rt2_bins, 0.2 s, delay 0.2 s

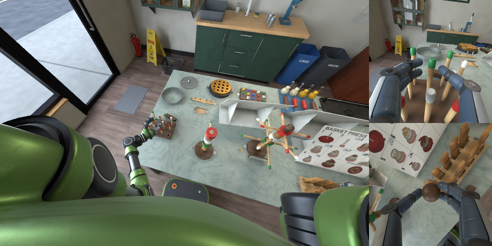R 269 -757 214, 51 -19 -84, -75 -57 -33, 28, tips 0 -23 145, 12 22 146, -12 22 146. L 507 307 144, 99 -8 -14, -8 -100 0, 31, tips 0 24 145, 12 -23 146, -12 -24 146. Base. Camera 97 11 898, 49 10 -86, 20 -98 0

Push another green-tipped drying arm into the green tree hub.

0 128 128 128 128 128 128 229 128 128 128 128 128 128 128 128 128 128 128 128 128 128 128 206 128 125 128 128 131 128 128 132 128 128 128 128
